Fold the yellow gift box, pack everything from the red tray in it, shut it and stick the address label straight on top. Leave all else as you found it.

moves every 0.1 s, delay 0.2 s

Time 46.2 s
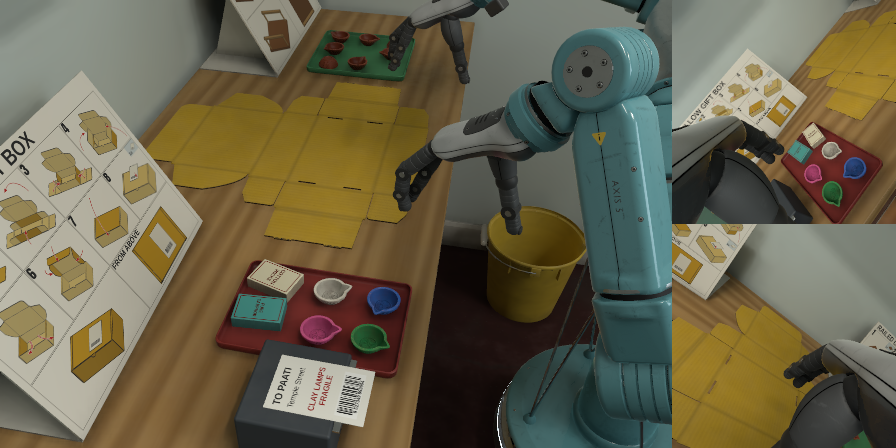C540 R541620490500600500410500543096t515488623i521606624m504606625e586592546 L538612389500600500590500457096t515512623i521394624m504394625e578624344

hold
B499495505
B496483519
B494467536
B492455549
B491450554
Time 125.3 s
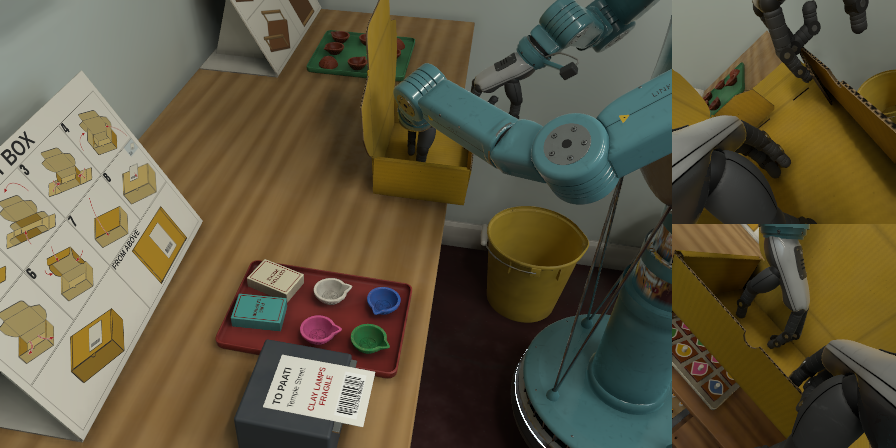C540 R577662521499600500400499506041t515509624i515586626m506543574e642635577 L543672503500600500495500400056t515487625i521415626m504417625e580618422

R493479523499486509500i500500499 Lt500501500
R503492533499489510500i499503500 Li500501500m500499500
R511503542498491511500i499504500 Lt500501500
R516510548497492512500 Lt500502500
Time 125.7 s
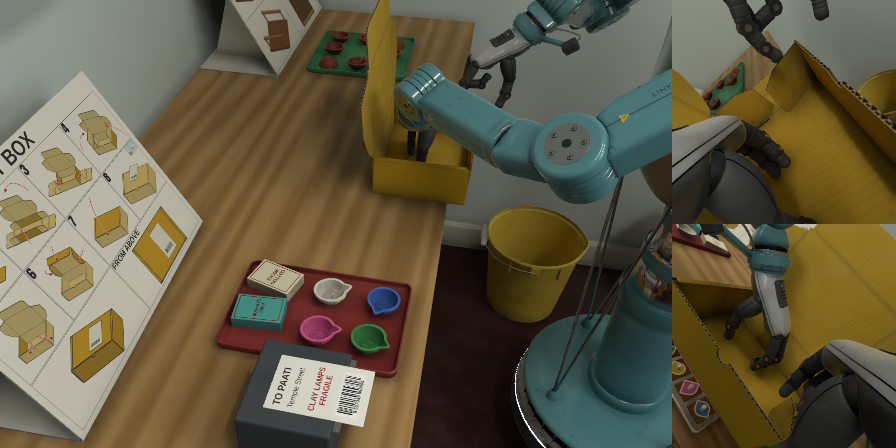C540 R572651528487599498402487487038t515509624i516580625m506543574e647627591 L543672503500600500495500400056t515487625i521415626m504417625e580618423

R517513549497493512500
R513518547497495511500
R507525543498496510500
R500533537498498509500
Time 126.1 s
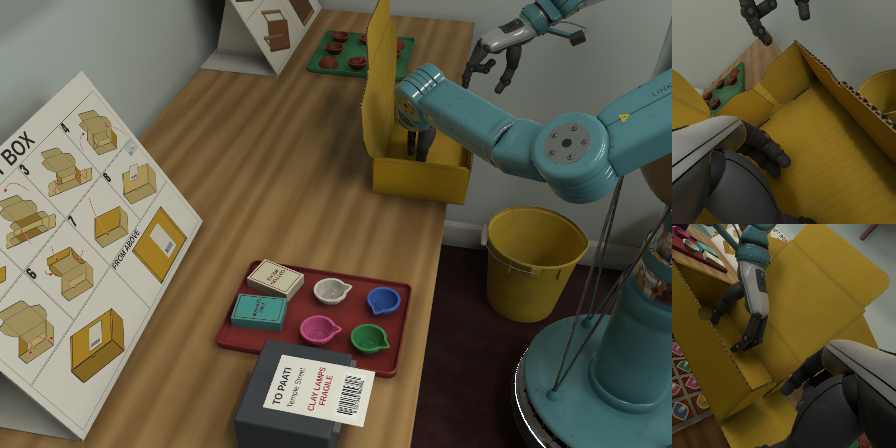C540 R578655547471595493407470477039t515509624i515584625m506543574e670612607 L543672503500600500495500400056t515487624i521415625m504417625e580618423

R494537531498499507500
R491535521498500504500
R490528513499500502500
R493517506500500501500
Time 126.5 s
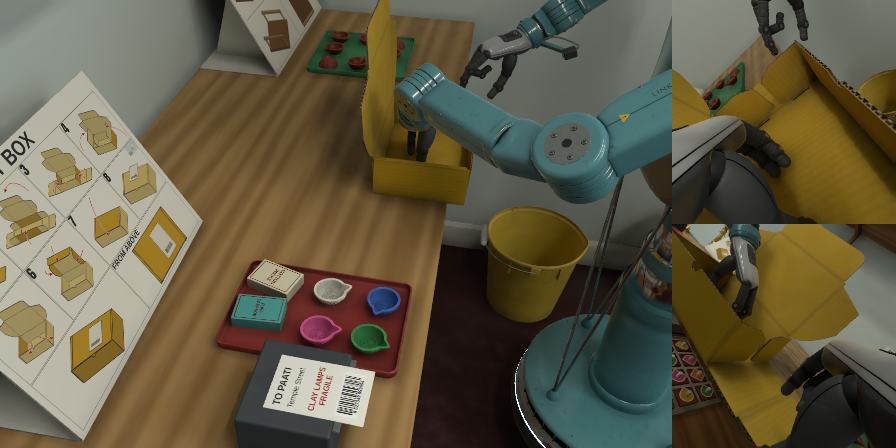C540 R578669562461591489412459475040t515509624i515584625m506543574e677612606 L543672503500600500495500400056t515487624i521415625m504417625e580618423

hold
hold
hold
hold
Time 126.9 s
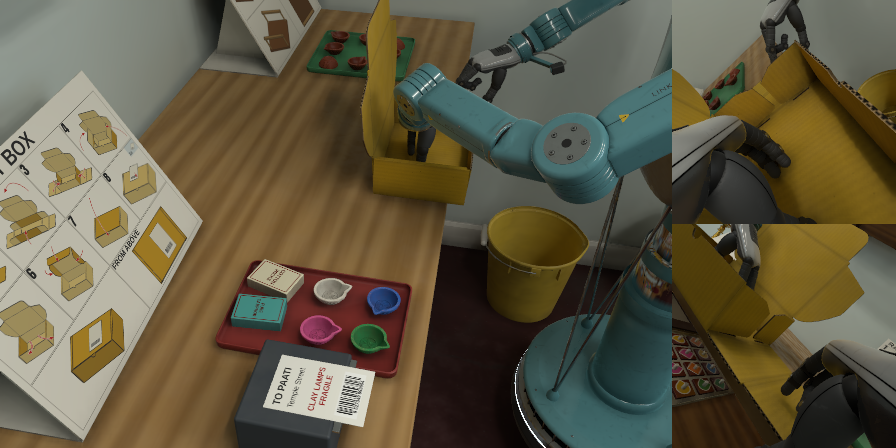C540 R576675564459591489413458475040t515509624i515584625m506543574e677615605 L543672503500600500495500400056t515487624i521415625m504417625e580618423

hold
R499500499
hold
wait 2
R491500502
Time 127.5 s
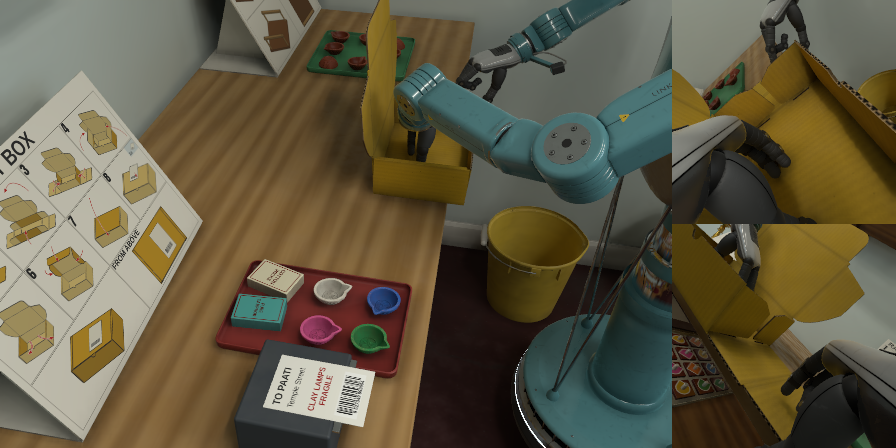C540 R576674564459591489413458475040t515509624i515584625m506543574e677615605 L543672503500600500495500400056t515487624i521415625m504417625e580618423

R484499502
R487490500
R494481497
R497474495
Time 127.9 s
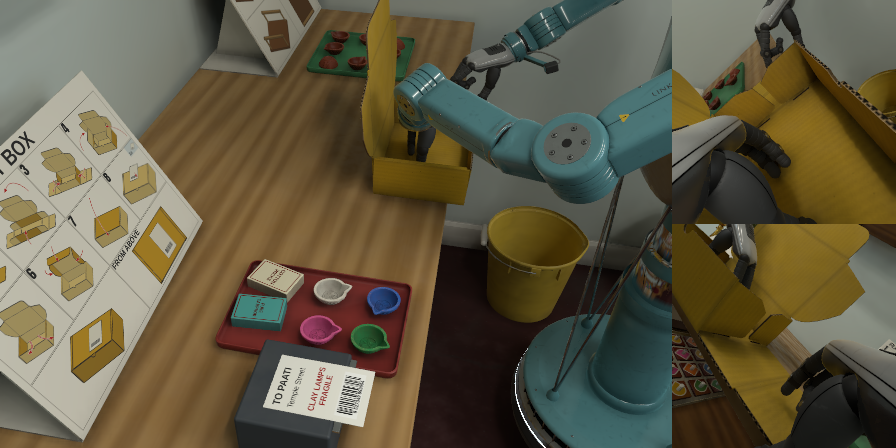C540 R571673564459591489413458475040t515509624i515584625m506543574e673615606 L543672503500600500495500400056t515488624i521415625m504417625e580618423

R497471493
R495466489500499500500t501502500e491483510
R494463485500498500500t501502501e488483510
R492463480500496501500t501503501e485487507
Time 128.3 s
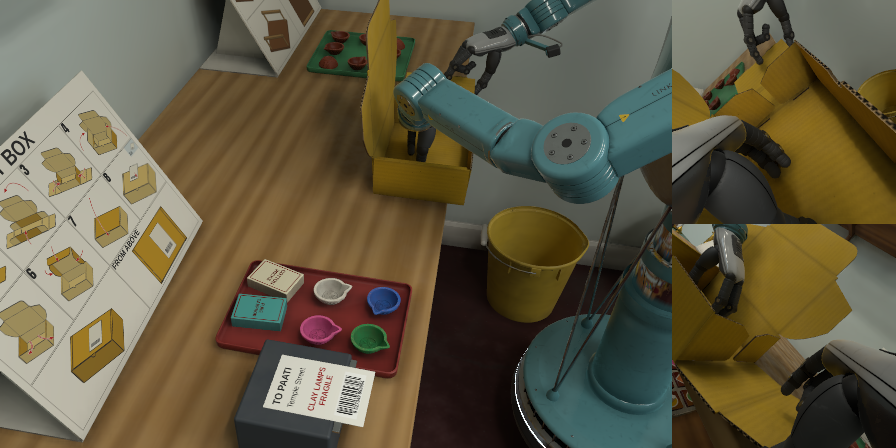C540 R570661561459591488413458475041t515507624i515584625m506543574e671609609 L543672503500600500495500400056t515488624i521415625m504417625e580618423

R491465474499494501500
R489469469499491502500t500505500
R489474464499489502500t500505500
R490481462499489502500
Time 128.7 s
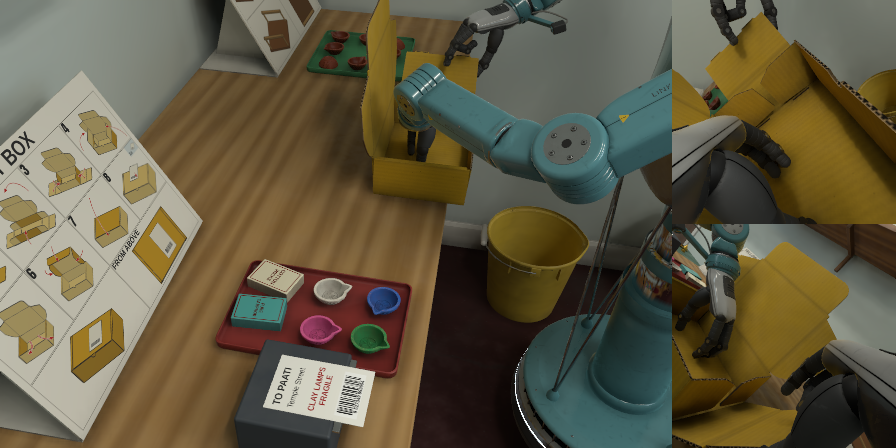C540 R567646551459590485416456468041t515508625i515584625m506543574e663605611 L543672503500600500495500400056t515488624i521415625m504417625e580618423

R491487462498489502500
R491492463498489503500
R493496466499490502500
R502499480t500503499
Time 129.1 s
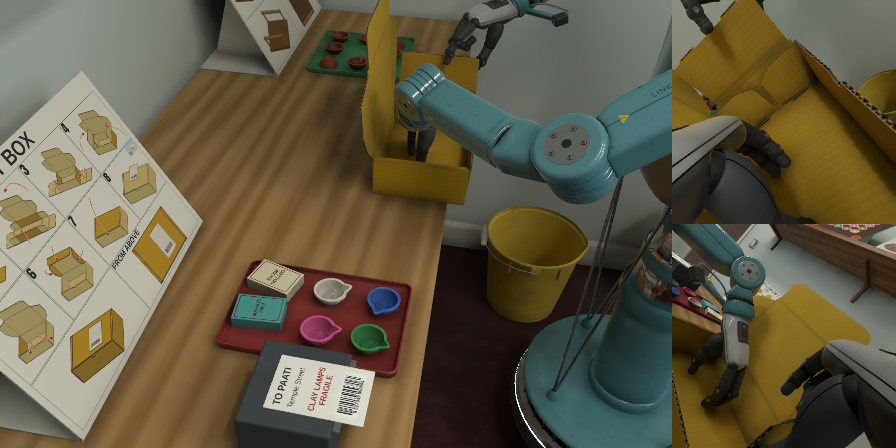C540 R563640535459588476424453456039t515510625i515584625m506543574e653609608 L543672503500600500495500400056t515488624i521415625m504417625e580618423

R512501495
R518502503499501500500t502502499
R518503504t502500500
R511502503500501500500t502499500
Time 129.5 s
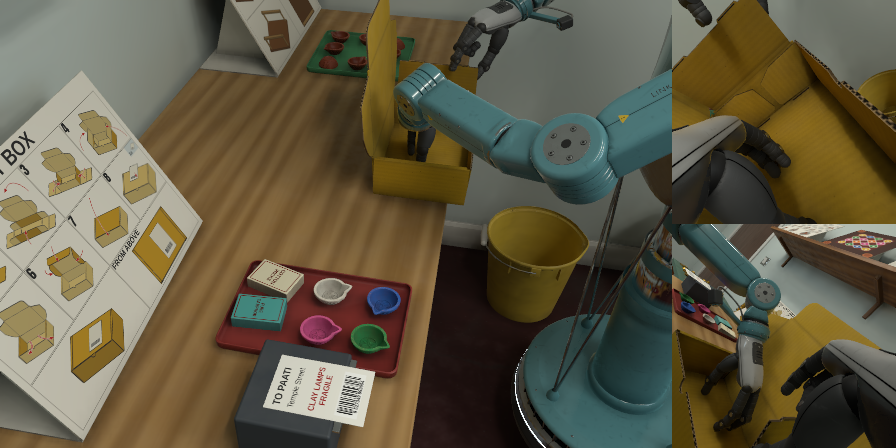C540 R567639530459588474426452453036t514512624i515584625m506543574e654610607 L543672503500600500495500400056t515488624i521415625m504417625e580618423

Rt500497501
hold
hold
hold
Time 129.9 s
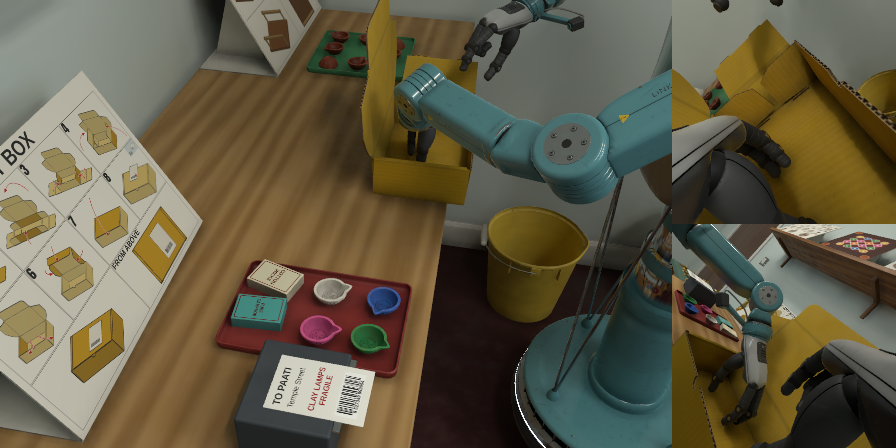C540 R570640531459588475426452454039t515509625i515584625m506543574e657609608 L543672503500600500495500400056t515488624i521415625m504417625e580618423

hold
Rt500498500i501504500m500500504
Rt500491500i502511501m499501520
Rt500484500i504514501m498529544
Rt500481498i505517498m498555545
Ri504511498m499554529
Rm500534509
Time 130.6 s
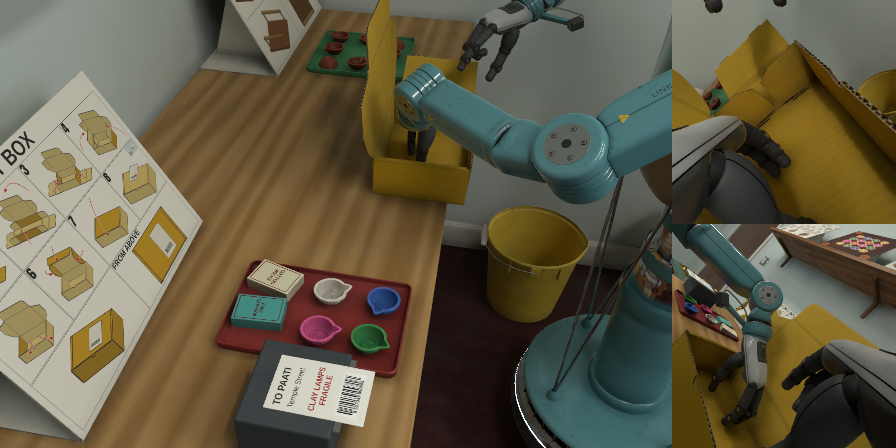C540 R570640531459588475426452454063t515497625i518597626m505555608e657609608 L543672503500600500495500400056t515488624i521415625m504417625e580618423

Rm500518500
Rm500509499
hold
hold
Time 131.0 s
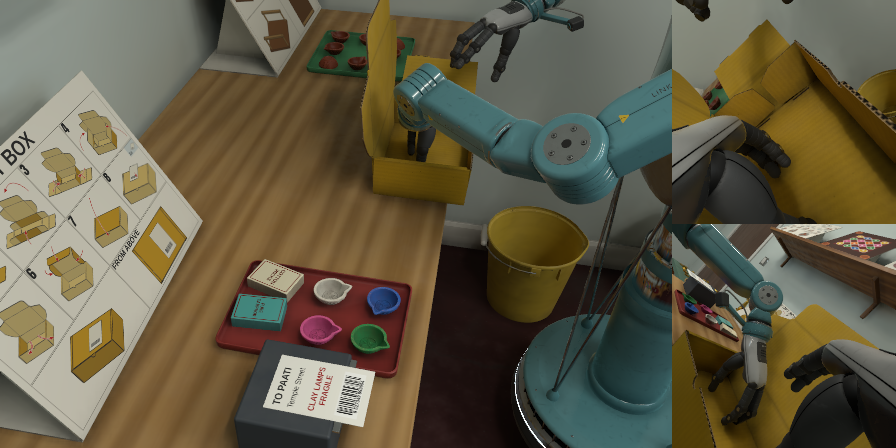C540 R570640531459588475426452454096t515488623i521606624m504603626e657609608 L543672503500600500495500400056t515488624i521415625m504417625e580618423

hold
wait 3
R495497519505499491500t500504501i500499500m500498500
R491493538511499483500t500510501i500494501m500493500
R489490548514498479500i500489501m500488500
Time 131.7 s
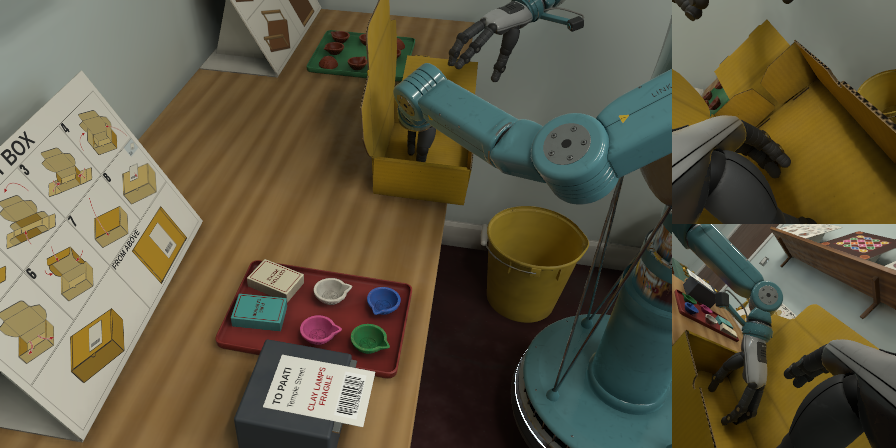C540 R570640533463590477424456452096t515489623i521605624m504606625e655606609 L543672503500600500495500400056t515487624i521415625m504417625e580618423

R491491546513496480500t500508501i500487501m500488500
R493493542510493483500t500507500i500495500m500495500
R495497538508491487500i500496500m500495500
R497501534505487493500t500509500i500497500m500498500
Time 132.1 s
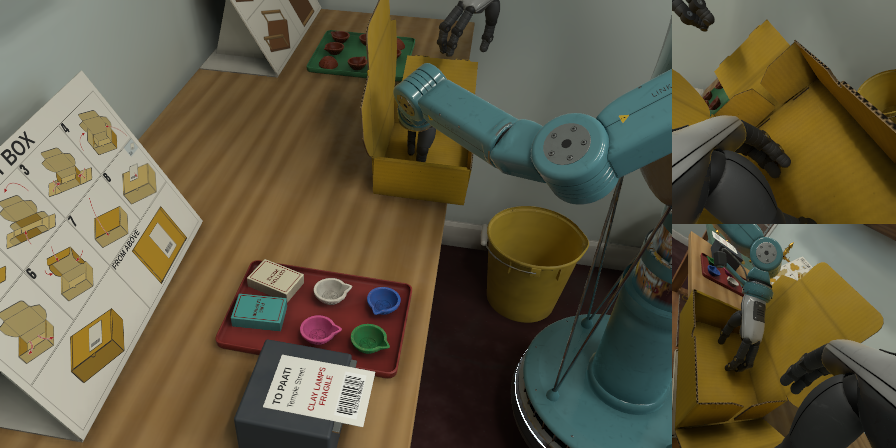C540 R567636553489599493419487443078t515500624i521592626m504594625e649592613 L543672503500600500495500400056t515488624i521415625m504417625e580618423

R499504531502484497500t500501500i500499500m500498500
R500506530500483499500i500499500m500499500
R500509530499484500500
R501513530497487502500m500499500
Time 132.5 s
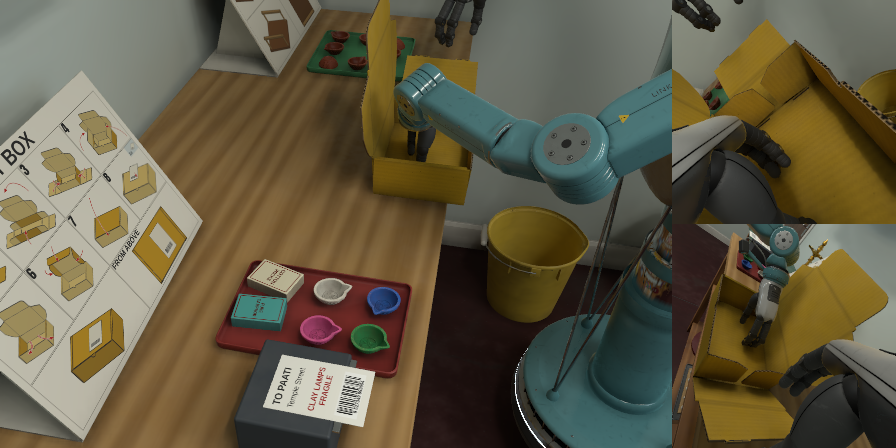C540 R567637567497600496432495427072t515504624i521591626m504592625e649590614 L543672503500600500495500400056t515488624i521415625m504417625e580618423

R503516531495489504500
R503517532494490505500
R502517530494491505500
R501512518496495503500
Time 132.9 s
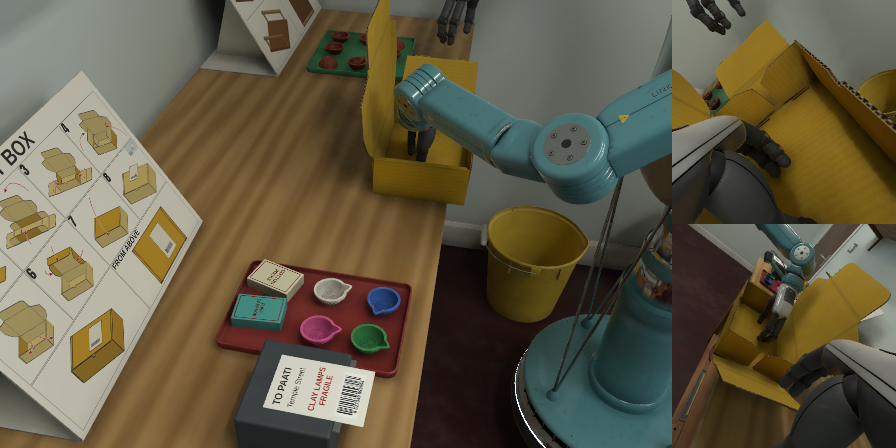C540 R568643579493599489446487417072t515503624i521590626m504591625e652592614 L543672503500600500495500400056t515488624i521415625m504417625e580618423

hold
hold
R499500500
hold
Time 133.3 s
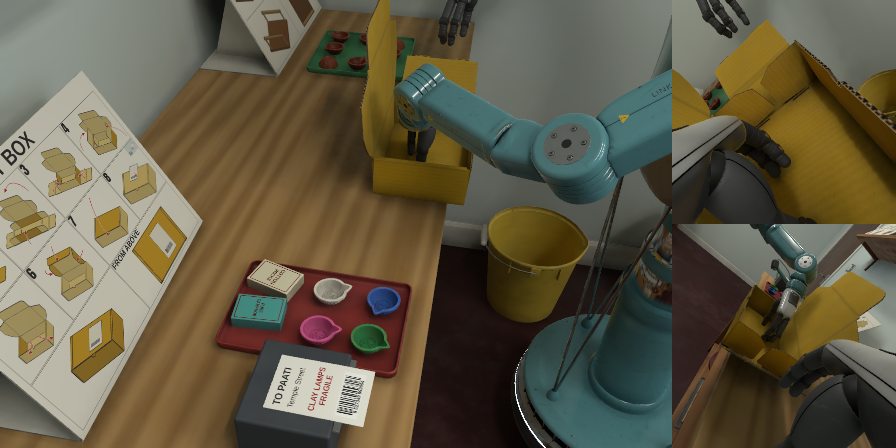C540 R569646584491598485450482415072t515503624i521590626m504591625e652594613 L543672503500600500495500400056t515488624i521415625m504417625e580618423

hold
R498516496496499502500
R497530491492498505500
R496527483491497505500
R493512478492496504500e493511494
